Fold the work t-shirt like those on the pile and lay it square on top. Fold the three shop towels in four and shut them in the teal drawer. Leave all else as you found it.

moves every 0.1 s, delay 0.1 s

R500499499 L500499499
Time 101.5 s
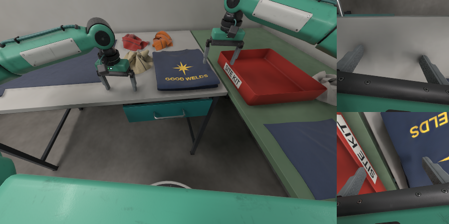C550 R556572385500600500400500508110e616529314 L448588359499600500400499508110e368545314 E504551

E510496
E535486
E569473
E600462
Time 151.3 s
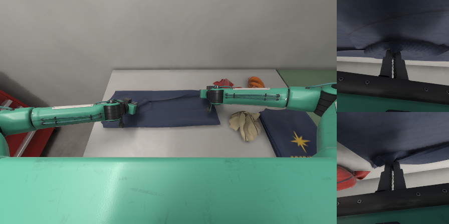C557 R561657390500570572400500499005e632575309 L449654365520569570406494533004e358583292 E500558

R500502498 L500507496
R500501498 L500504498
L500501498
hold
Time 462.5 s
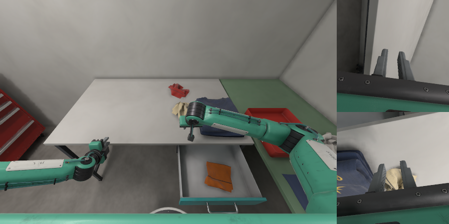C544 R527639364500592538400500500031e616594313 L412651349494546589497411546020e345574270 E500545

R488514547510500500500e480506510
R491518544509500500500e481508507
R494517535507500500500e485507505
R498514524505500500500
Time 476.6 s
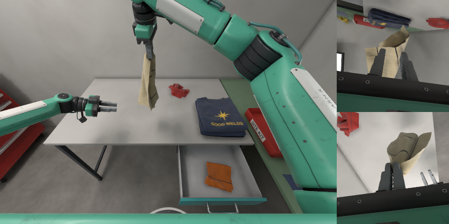C544 R482549385500597524484524404003e560529333 L431610373591534524475499597029e347565277 E500545

hold
R502499498
hold
hold
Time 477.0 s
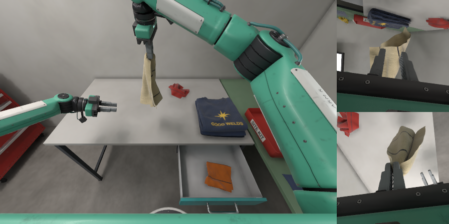C544 R482549385500597524484524404003e560529333 L431610373591534524475499597029e347565277 E500545

hold
hold
hold
hold
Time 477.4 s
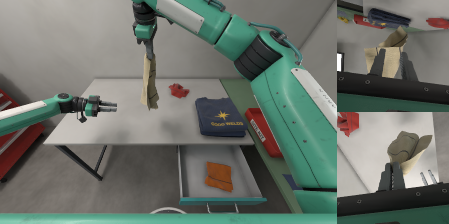C544 R482549385500597524484524404003e560529333 L431610373591534524475499597029e347565277 E500545

hold
hold
hold
hold
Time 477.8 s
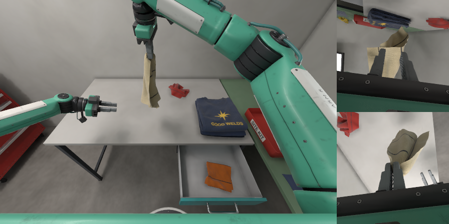C544 R482550385500597524484524404003e560529333 L431610373591534524475499597029e347565277 E500545

hold
hold
hold
hold
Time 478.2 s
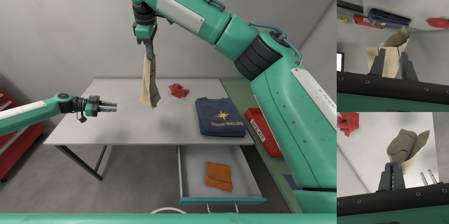C544 R482550385500597524484524404003e560529333 L431610373591534524475499597029e347565277 E500545

hold
hold
hold
hold
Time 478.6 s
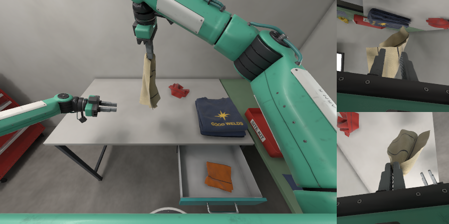C544 R482549385500597524484524404003e560529333 L431610373591534524475499597029e347565277 E500545

hold
hold
hold
hold
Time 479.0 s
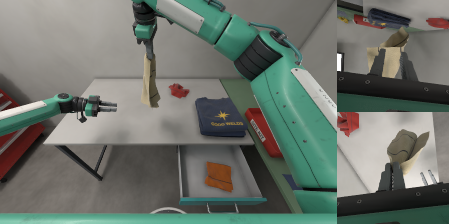C544 R482549385500597524484524404003e560529333 L431610373591534524475499597029e347565277 E500545

hold
hold
hold
hold
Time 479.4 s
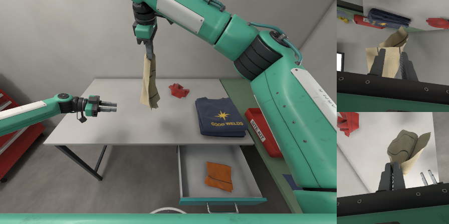C544 R482549385500597524484524404003e560529333 L431610373591534524475499597029e347565277 E500545

hold
hold
hold
hold
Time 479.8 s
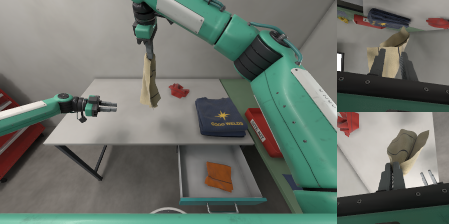C544 R482549385500597524484524404003e560529333 L431610373591534524475499597029e347565277 E500545

hold
R501499498500503501500 L502497499
R501499498500507502500e500494498 L503496499
R502499498500511503500e501490497 L504495499e502506501
R502498499501514504500 L504494500e502506503
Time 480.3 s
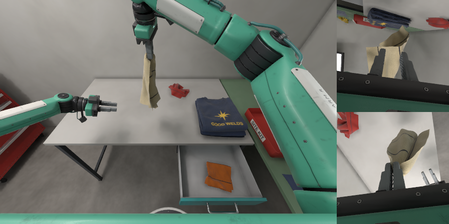C544 R482550385500597524479523405003e560528333 L431609373591534524475499597029e347565277 E500545

R501498499500515504500 L504494500e502505503
R501499499500516504500 L505493501500500500500e502505503
R501500499500517505500 L505494500e502506503
R501499498500517505500 L505493500
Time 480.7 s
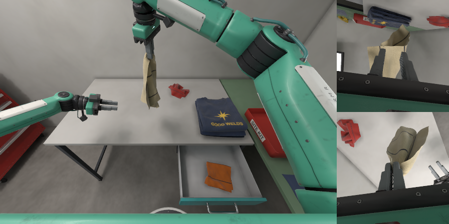C544 R482550385500597524457522412003e561527332 L433608373591534524475499597029e347567277 E500545

R502498498500517504500 L505493500
R502499498500517504500 L505493501e502504503
R501499498500517504500 L504493501e503506505
R501499499500517504500 L504494501500501500500e503505505
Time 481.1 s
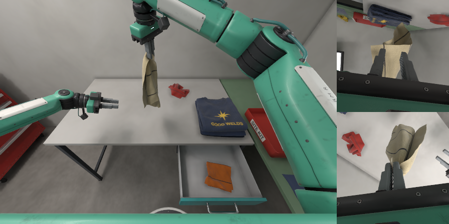C544 R482549385500597524435518426003e561527332 L435605374591534524475499597029e348568277 E500545

R501499499500517505500 L505493501e503504505
R502499499500517505500 L505493500e502504503
R502499498500516504500 L505493500e503505505
R501498498501516504500 L505492500e503505505
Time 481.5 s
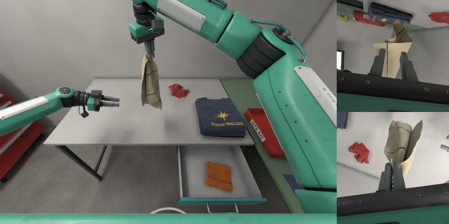C544 R482550385500597524417513445003e561528332 L436603375591534523476499597029e348569278 E500545

R501498499501517504500 L505493500e503504505
R501499499500517505500 L505493500e503504505
R501499498500517505500 L505493500499500500500e503504505
R502499498500517504500 L505493500e503506504
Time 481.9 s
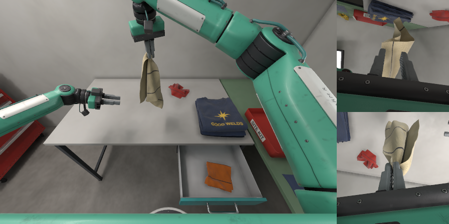C544 R482549385500597525406508468003e561528332 L438600375591534523476500597029e349571279 E500545

R502499499500516504500 L505493500e503503505
R501499499500515504500 L504494500
R501499498500512503500 L504495500
R501499498500508502500 L503496500
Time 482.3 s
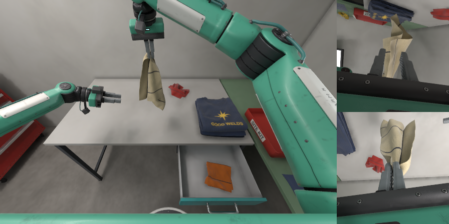C544 R482549385500597524400502491003e561528333 L439598376591534522476500597029e349571279 E500545

R501499499500504502500
hold
hold
hold
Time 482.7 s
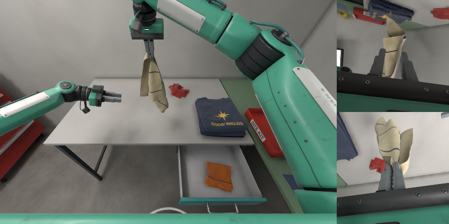C544 R482549385500597524400500499003e561528333 L440597376591534522476500597029e349571280 E500545

hold
hold
hold
hold
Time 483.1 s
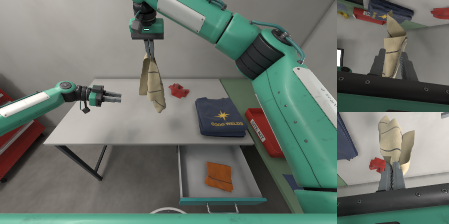C544 R482549385500597524400500499003e561528333 L440597376591534522476500597029e349571280 E500545

hold
hold
hold
hold
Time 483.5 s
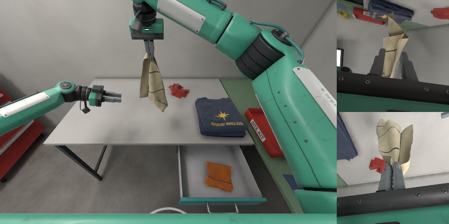C544 R482549385500597524400500499003e561528333 L440597376591534522476500597029e349571280 E500545

hold
hold
hold
hold
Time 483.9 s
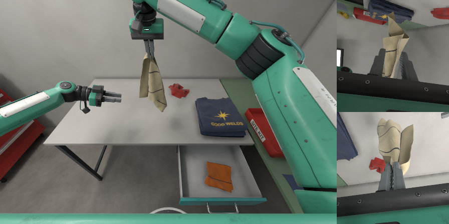C544 R482549385500597524400500499003e561528333 L440597376591534522476500597029e349571280 E500545

hold
hold
hold
hold
